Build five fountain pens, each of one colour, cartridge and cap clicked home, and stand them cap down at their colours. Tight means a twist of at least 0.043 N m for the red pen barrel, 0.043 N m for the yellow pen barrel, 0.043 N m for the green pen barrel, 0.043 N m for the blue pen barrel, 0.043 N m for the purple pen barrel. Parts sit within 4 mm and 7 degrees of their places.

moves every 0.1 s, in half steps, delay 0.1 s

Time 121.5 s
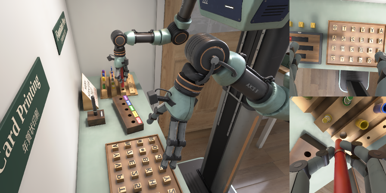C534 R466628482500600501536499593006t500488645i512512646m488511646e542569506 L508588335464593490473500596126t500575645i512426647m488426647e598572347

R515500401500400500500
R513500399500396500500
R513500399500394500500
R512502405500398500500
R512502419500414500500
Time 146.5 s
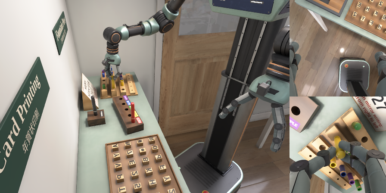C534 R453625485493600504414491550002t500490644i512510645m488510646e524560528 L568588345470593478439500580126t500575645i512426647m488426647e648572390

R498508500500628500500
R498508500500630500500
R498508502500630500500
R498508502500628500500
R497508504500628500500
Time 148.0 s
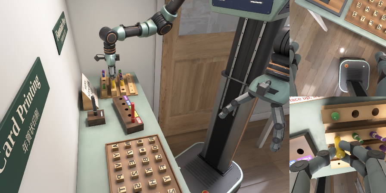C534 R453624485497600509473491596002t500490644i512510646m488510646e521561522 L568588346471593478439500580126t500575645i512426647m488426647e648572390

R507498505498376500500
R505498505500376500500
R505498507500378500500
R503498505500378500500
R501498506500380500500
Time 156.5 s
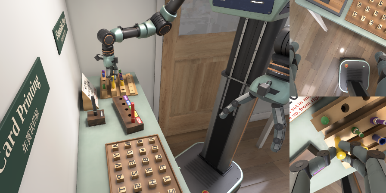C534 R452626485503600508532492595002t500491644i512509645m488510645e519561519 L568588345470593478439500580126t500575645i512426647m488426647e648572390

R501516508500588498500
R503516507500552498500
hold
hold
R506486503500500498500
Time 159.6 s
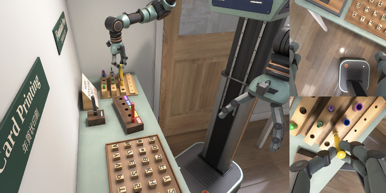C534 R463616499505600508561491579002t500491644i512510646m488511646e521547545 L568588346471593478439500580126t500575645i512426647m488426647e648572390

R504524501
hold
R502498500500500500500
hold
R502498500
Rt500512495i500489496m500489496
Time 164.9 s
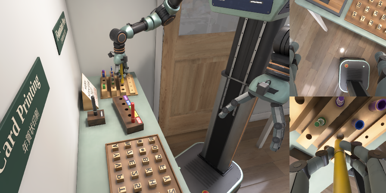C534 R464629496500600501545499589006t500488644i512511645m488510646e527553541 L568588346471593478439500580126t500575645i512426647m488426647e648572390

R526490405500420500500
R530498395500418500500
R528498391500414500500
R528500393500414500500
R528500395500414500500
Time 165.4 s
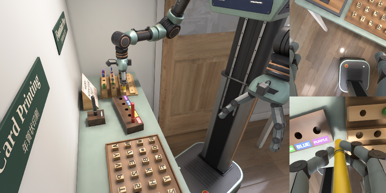C534 R470627471500600501475498597006t500488644i512511645m488510646e532566522 L568588345471593478439500580126t500575645i512426647m488426647e648572390

R528500395500414500500
R527500397500416500500
R527500397500416500500
R527500397500414500500
R525500403500418502500
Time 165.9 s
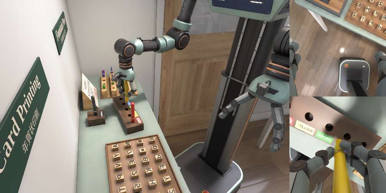C534 R477628444499600501415499553006t500488644i512511645m488510646e540573494 L568588345471593478439500579126t500575645i512426647m488426647e648572390

R521502410498426502500
R516510436498446500500
R512518461500466500500
R506516485500484500500
hold
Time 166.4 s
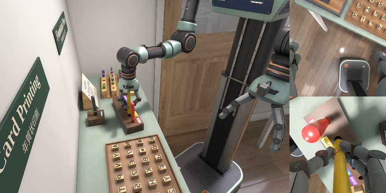C534 R481631426498600500400498506006t500488644i512511645m488510646e544571476 L568588345471593478439500580126t500575645i512426647m488426647e648572390

hold
hold
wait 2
R500500502
R499500504500498500500
hold
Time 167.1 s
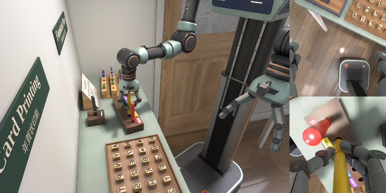C534 R481631426499600500400499505006t500488644i512511645m488510646e544571476 L568588345471593478439500580126t500575645i512426647m488426647e648572390

R500498502
hold
hold
R502510502
R504520503500502502500
R504526503
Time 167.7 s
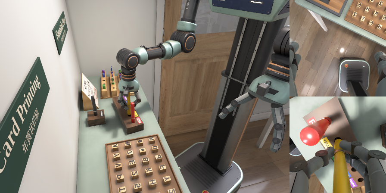C534 R480632426499600500400499504006t500488644i512511645m488510646e544571476 L568588345471593478439500580126t500575645i512426647m488426647e648572390

R502526502
R502528502
R502530502
R502520502
hold
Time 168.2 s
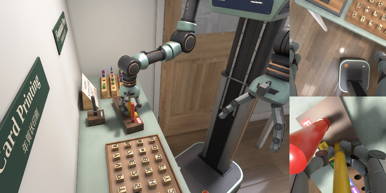C534 R481640426498600500400498505006t500488644i512511645m488510646e543571476 L568588345471593478439500580126t500575645i512426647m488426647e648572390

hold
Rt500509496i500493497m500493497
Rt500503499i500498499m500498499
Rt500499500i500501500m500501500
R500494500t500498500i500502500m500502500
R500472500t500497500i500503500m500503500
R500442500t500496500i500504500m500504500
R502416502t500495500i500505500m500507500
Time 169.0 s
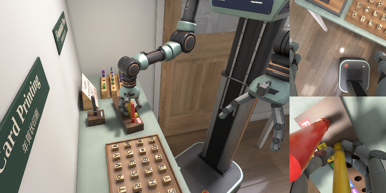C534 R481638426498600500400498505012t500484645i512514646m488513646e543571476 L568588345471593478439500580126t500575645i512426647m488426647e648572390

R502398502
R502396502i500503501
R499408504500496498500
R488436514500484498500m500501501
R473462530500468500500
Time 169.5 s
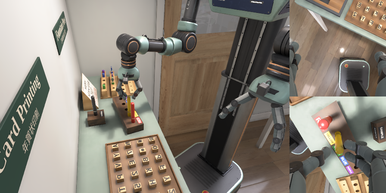C534 R481615427498600500400498504022t500480645i512519646m488519646e544571475 L568588345470593478439500580126t500575645i512426647m488426647e648572390

R452486553500444502500
R437500571499424504500
R427504582499412504500
R425504584497406504500
R423502586497404504500
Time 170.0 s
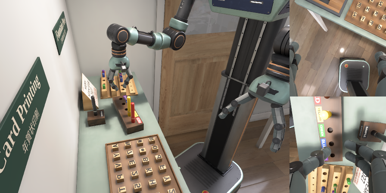C534 R468611440497600498412496454023t500480645i512519647m488520647e532570488 L568588345470593478439500580126t500575645i512426647m488426647e648572390

R423504584498406502500
R423504582498408502500
R423502580496408501500
R438502566496424501500
R452500549498440502500
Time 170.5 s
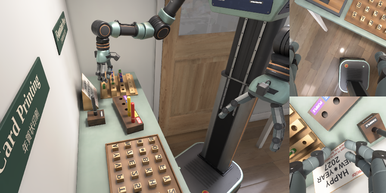C534 R448612461499600493475493404023t500480645i512519647m488520647e515562508 L568588346471593478439500580126t500575645i512426647m488426647e648572390

R478498527500466502500
R495498509
hold
hold
R502498500500500500500
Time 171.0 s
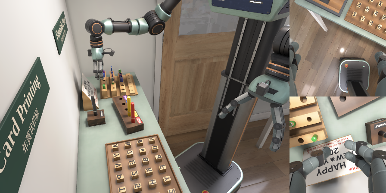C534 R441613468500600492502492400023t500480645i512519647m488520647e510558511 L568588346471593478439500580126t500575645i512426647m488426647e648572390

hold
B502502496
B510509484
B521519466
B532528449
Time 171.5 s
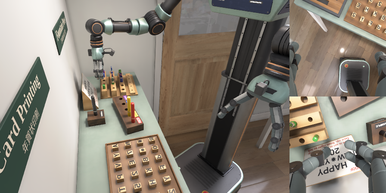C534 R441613470500600492501492400023t500480645i512519647m488520647e511558511 L566588345470593478441500580126t500575645i512426647m488426647e646572387

R500498486 B539534439
B544537432
B545537432
B540533438
B532527449
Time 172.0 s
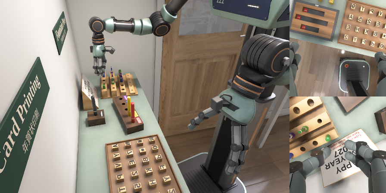C534 R440612478499600492479492402023t500480645i512519647m488520647e518558505 L535589330466593485459500591126t500575645i512426647m488426647e623572355

B523519462
B512510480
hold
hold
hold
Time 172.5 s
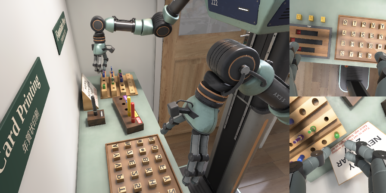C534 R440613484498600492468492405023t500480645i512519647m488520647e521558502 L518589326465593489470500595126t500575645i512426647m488426647e608572341

hold
hold
hold
hold
hold
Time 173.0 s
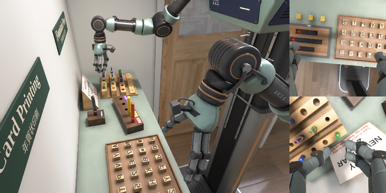C534 R440613485498600492468492405023t500480645i512519647m488520647e520558502 L518588327465593489470500595126t500575645i512426647m488426647e608572341

hold
hold
R501520496
R497542493
R497556493500498500500
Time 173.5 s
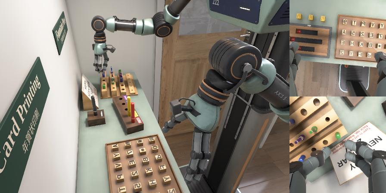C534 R440614485498600492468492405023t500480645i512519647m488520647e520558501 L518588327465593489470500595126t500575645i512426647m488426647e608572341

R498556498
R504558499
R504554501
R504534501
hold
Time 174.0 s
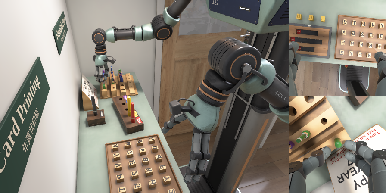C534 R440629484498600492469492405023t500480645i512519647m488520647e520560496 L518588327465593489470500595126t500575645i512426647m488426647e608572341

hold
hold
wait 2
R502496498
hold
hold
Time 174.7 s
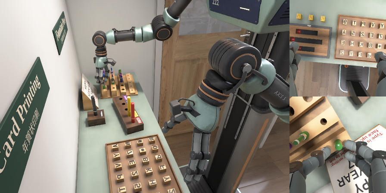C534 R440631484498600492469492405023t500480645i512519647m488520647e520560495 L518588327465593489470500595126t500575645i512426647m488426647e608572341

hold
R500514500
R500530500502500502500
R500536498
R502530498
R502514500
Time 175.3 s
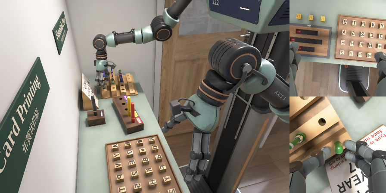C534 R440636484497600493469492405023t500480645i512519647m488520647e519561493 L518588327465593489470500595126t500575645i512426647m488426647e608572341

R502504500
hold
Rt500499501
hold
hold
R502500500500502498500t500504500i500495500m500494499
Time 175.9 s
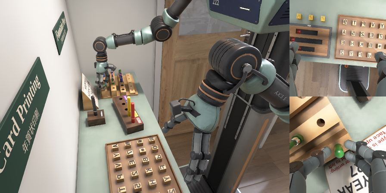C534 R439638484497600493469492405023t500480645i512519647m488520647e519561492 L518588327465593489470500595126t500575645i512426647m488426647e608572341

R502500502498502498500m500494500
Rt500505500i500495500m500495500
R502500500t500504500i500495500m500495500
R502500498t500504500i500495500m500495500
Rt500504500i500495500m500495500
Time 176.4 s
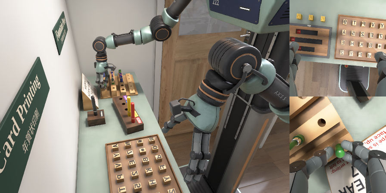C534 R439638484498600493468492405011t500485645i512513647m488513647e518560492 L518588327465593489470500595126t500575645i512426647m488426647e608572341

Rt500504500i500500499m500494500
R502496498t500503499i500497499m500497499
R502470500t500510495i500491496m500492496
R502442500t500516491i500486494m500487493
R502432500500496500500t500513494i500489496m500490495
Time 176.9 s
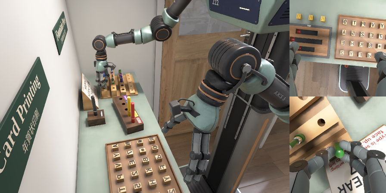C534 R439634484498600492468492405005t500488645i512511646m488509646e518560493 L518588327465593489470500595126t500575645i512426647m488426647e608572341

R504438501500488500500i500489496
R502436502500462500500t500513495i500488496m500490496
R503430507500434500500t500513494i500488495
R506438513500410500500t500514493m500489495
R515456522500396500500
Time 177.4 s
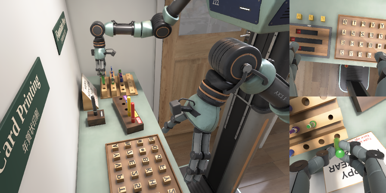C534 R440617485500600492502492400004t500489644i512510646m488509646e519559499 L518588327465593489470500595126t500575645i512426647m488426647e608572341

R522476530500388498500t500515493i500488495m500488495
R529492537500386498500t500516492i500486494m500486494
R531500539500382500500t500517491i500485493
R531502537500384500500
R526500530500402500500t500517492
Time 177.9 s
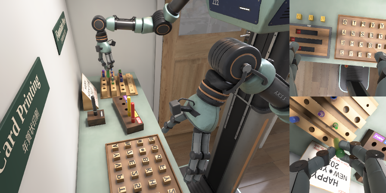C534 R446614493507600496586492449003t500489644i512509646m488509646e520556505 L518588327465593489470500595126t500575645i512426647m488426647e608572341

R521500523500424500500
R512498512500456500500
R507498505500484500500
R502498500500498500500
R502498498
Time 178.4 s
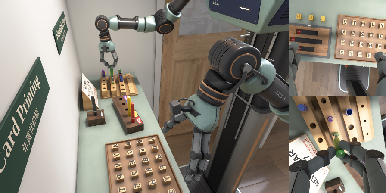C534 R449614498508600500599492492003t500489644i512509646m488509646e523556509 L518588327465593489470500595126t500575645i512426647m488426647e608572341

hold
hold
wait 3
R504504499502498498500
R504512499505498497500
R502522498
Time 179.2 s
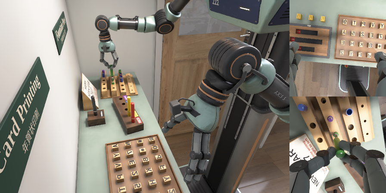C534 R449614498509600500599492492003t500489644i512509646m488509646e523556508 L518588327465593489470500595126t500575645i512426647m488426647e608572341

R502530498
R502534498
R504532501
R504528501
R504522503502508500500
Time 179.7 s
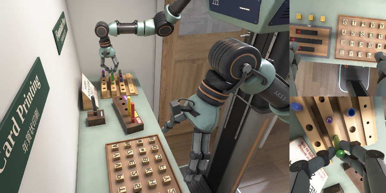C534 R449622497510600502599490492003t500489644i512509646m488509646e523558505 L518588327465593489470500595126t500575645i512426647m488426647e608572341

R502510502502548500500
R503506505500590500500
R505506507500616500500
R507506507500620500500
R507506505500618500500
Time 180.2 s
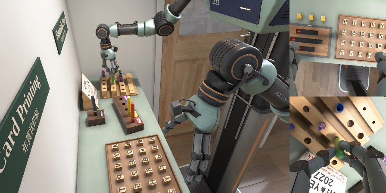C534 R449624498509600497582491443002t500489644i512509646m488509646e523557506 L518588327465593489470500595126t500575645i512426647m488426647e608572341

R507506505500618500500
R508506503500618498500
R510506501500616498500
R510506501500616500500
R508506499500612500500
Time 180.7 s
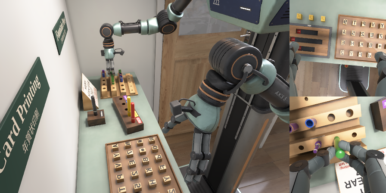C534 R450625498503600491493491401002t500489644i512509646m488509646e527557511 L518588327465593489470500595126t500575645i512426647m488426647e608572341

R508506499498612500500
R508506499500612500500
R508506499500612500500
R507506497500612498500
R507506497500616498500
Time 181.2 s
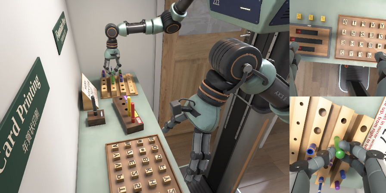C534 R451625498493600493413491451002t500489644i512509646m488509646e533557515 L518588327465593489470500595126t500575645i512426647m488426647e608572341

R505506495500614500500
R505506497500614500500
R503506496500618500500
R503506496500620500500
R500506498500620500500
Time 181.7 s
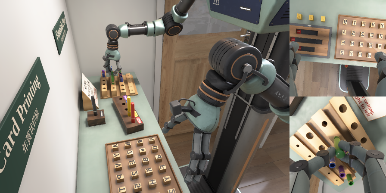C534 R451625497491600502413491548002t500489644i512509646m488509646e534559512 L518588327465593489470500595126t500575645i512426647m488426647e608572341

R500506498500624498500
R498506498500626498500
R498506500500628500500
R500506502500626500500
R500506502500628500500
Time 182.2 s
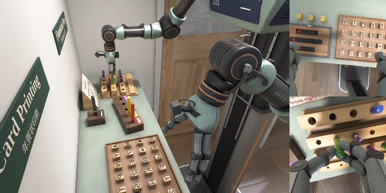C534 R450625497497600509502491600002t500489644i512509646m488509646e530561505 L518588327465593489470500595126t500575645i512426647m488426647e608572341

R499506504500626498500
R499506504500628498500
R499502504500608500500
R502494502500564500500
R504488501500504500500
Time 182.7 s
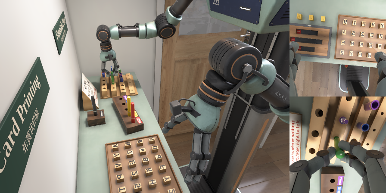C534 R449625497507600507589491545002t500489644i512509646m488509646e524560502 L518588327465593489470500595126t500575645i512426647m488426647e608572341

R504488499500440500500
R507492497502396500500
R507496495500376500500
R509498495500372500500
R506498499500374500500
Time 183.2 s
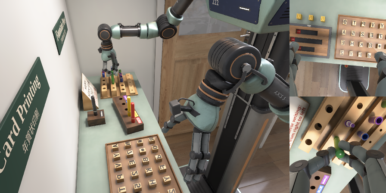C534 R450623497503600510554490584003t500489644i512509646m488509646e527561504 L518588327465593489470500595126t500575645i512426647m488426647e608572341

R506498501500374500500
R506498503500374500500
R506498503500374500500
R506498503500376500500
R506498503498382500500
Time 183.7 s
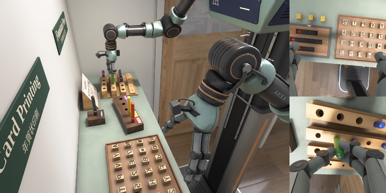C534 R451624497493599507448490585003t500489644i512509646m488509646e533561509 L518588327465593489470500595126t500575645i512426647m488426647e608572341

R505498505498384500500
R503498505500384500500
R501498504500386500500
R501498504500386500500
R499496504500388502500
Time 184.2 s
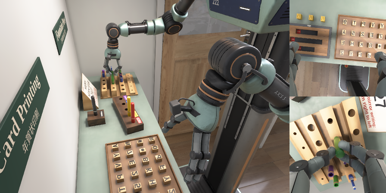C534 R451624498491600497400491498003t500489644i512509646m488509646e534558515 L518588327465593489470500595126t500575645i512426647m488426647e608572341

R500496502500390500500
R500498502500388500500
R500498502500388500500
R498498502500392500500
R498498500500390500500
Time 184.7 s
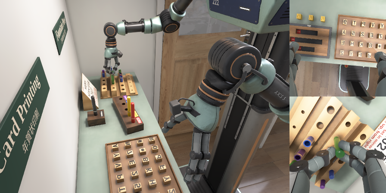C534 R451623498498600490447491415003t500489644i512509646m488509646e531556514 L518588327465593489470500595126t500575645i512426647m488426647e608572341

R498498498500386500500
R498496498500384500500
R498496498500386500500
R498498498500384502500
R501498496500382502500
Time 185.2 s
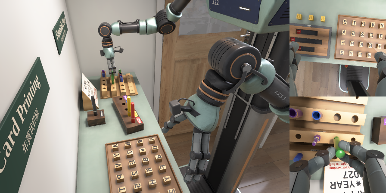C534 R450623498507599493543490410003t500489644i512509646m488509646e525557509 L518588327465593489470500595126t500575645i512426647m488426647e608572341

R501498494502380500500
R501500494502382500500
R501506496500410500500
R502512500500454500500
R504512503
